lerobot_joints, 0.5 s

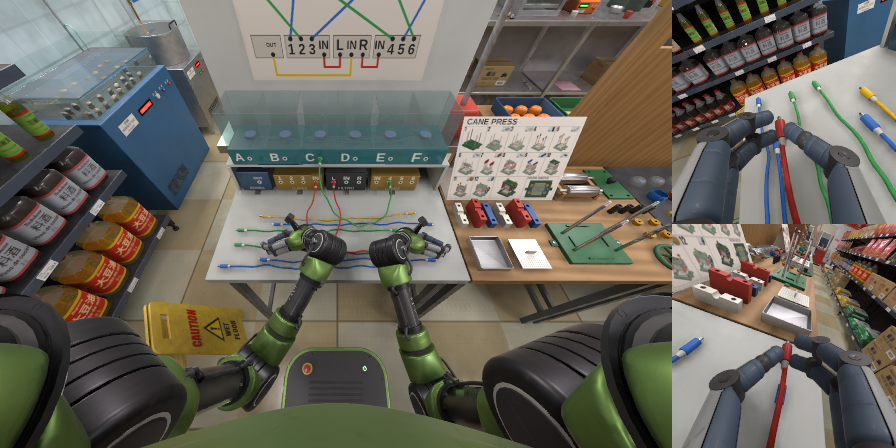R joints -17 -8 126 -49 -81 136, 451 -327 893, 7 -94 -35, -90 -21 38, 7, tips 0 -9 145, 12 19 147, -12 12 145. L joints -34 0 119 -53 -94 146, 461 205 892, 9 91 -41, 89 -25 -37, 7, tips 0 8 144, 12 -20 147, -12 -13 146. Torso joints 508. Base. Head 0 55. Camera 104 -1 1503, 57 0 -82, 0 -100 0
{"right_j1.pos": -16.9, "right_j2.pos": -8.5, "right_j3.pos": 125.9, "right_j4.pos": -48.7, "right_j5.pos": -81.3, "right_j6.pos": 136.3, "right_grip.pos": 6, "right_thumb_x.pos": 0.0, "right_thumb_y.pos": -8.7, "right_thumb_z.pos": 145.3, "right_index_x.pos": 11.5, "right_index_y.pos": 19.2, "right_index_z.pos": 146.5, "right_middle_x.pos": -11.5, "right_middle_y.pos": 11.8, "right_middle_z.pos": 145.4, "left_j1.pos": -34.0, "left_j2.pos": 0.4, "left_j3.pos": 118.9, "left_j4.pos": -53.4, "left_j5.pos": -93.6, "left_j6.pos": 145.8, "left_grip.pos": 6, "left_thumb_x.pos": 0.0, "left_thumb_y.pos": 7.8, "left_thumb_z.pos": 144.1, "left_index_x.pos": 11.5, "left_index_y.pos": -19.7, "left_index_z.pos": 146.7, "left_middle_x.pos": -11.5, "left_middle_y.pos": -12.8, "left_middle_z.pos": 146.2, "t1.pos": 508.0, "forward.pos": 0.0, "left.pos": 0.0, "turn_left.pos": 0.0, "pan.pos": -0.1, "tilt.pos": 54.9}

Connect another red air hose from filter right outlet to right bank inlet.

{"right_j1.pos": -17.4, "right_j2.pos": -11.9, "right_j3.pos": 129.4, "right_j4.pos": -47.2, "right_j5.pos": -79.2, "right_j6.pos": 134.0, "right_grip.pos": 0, "right_thumb_x.pos": 0.0, "right_thumb_y.pos": 5.2, "right_thumb_z.pos": 139.0, "right_index_x.pos": 11.5, "right_index_y.pos": 19.4, "right_index_z.pos": 146.5, "right_middle_x.pos": -11.5, "right_middle_y.pos": -6.9, "right_middle_z.pos": 137.1, "left_j1.pos": -36.1, "left_j2.pos": -2.8, "left_j3.pos": 123.2, "left_j4.pos": -53.4, "left_j5.pos": -93.8, "left_j6.pos": 144.0, "left_grip.pos": 0, "left_thumb_x.pos": 0.0, "left_thumb_y.pos": -3.6, "left_thumb_z.pos": 138.6, "left_index_x.pos": 11.5, "left_index_y.pos": -19.8, "left_index_z.pos": 146.6, "left_middle_x.pos": -11.5, "left_middle_y.pos": 6.9, "left_middle_z.pos": 137.3, "t1.pos": 508.1, "forward.pos": 0.1, "left.pos": 0.0, "turn_left.pos": 0.0, "pan.pos": -0.1, "tilt.pos": 54.9}
